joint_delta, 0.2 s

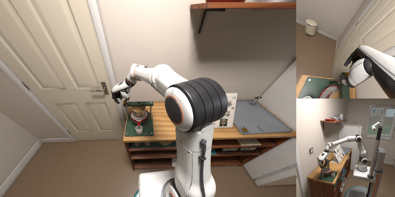R joints -18 14 97 22 57 -85, 593 292 252, 1 0 -100, 39 92 0, 25, tips 23 34 177, 22 100 178, 9 62 105, -14 57 94, -30 56 84. Torso joints 519. Base. Camera 26 151 774, 75 -7 -65, -9 -100 0

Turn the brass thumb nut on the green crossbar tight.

R531490513505521461501t499499500i500500500m500500500l500500500
